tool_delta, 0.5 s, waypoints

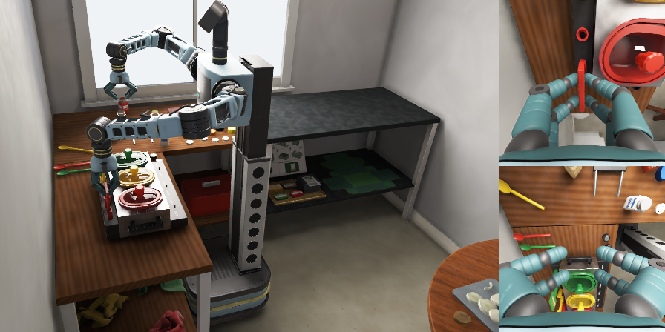R -529 733 1835, 1 100 -1, 94 -1 35, 33, tips 19 -25 109, 19 25 109, -19 24 109, -19 -25 109. L -436 823 1238, -1 100 -1, 94 1 35, 1, tips 19 8 130, 19 -9 130, -19 -8 131, -19 9 130. Base. Camera 1013, 3 49 87, 100 -6 0

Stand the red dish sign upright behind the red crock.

R500500500500500500501t500500500i500500500m500500500r500500500 L500500501500500500513t500508501i500492500m500492501r500508500 B500500500
